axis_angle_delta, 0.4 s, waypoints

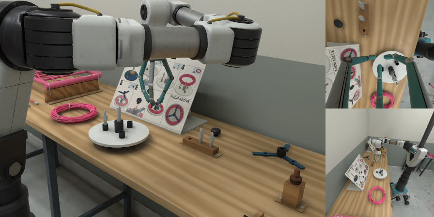R 497 -152 166, 1 0 -100, -77 64 -1, 30, tips 0 -22 200, 18 10 199, -19 10 199. Camera -395 -665 522, 83 44 -35, 48 -88 2

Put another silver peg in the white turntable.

position: 4.0 -11.2 -3.8; rotation: 0.27 0.96 0.00 0.4; gripper: 3.0; thumb: 0.0 0.0 0.0; index: 0.0 0.0 0.0; middle: 0.0 0.0 0.0
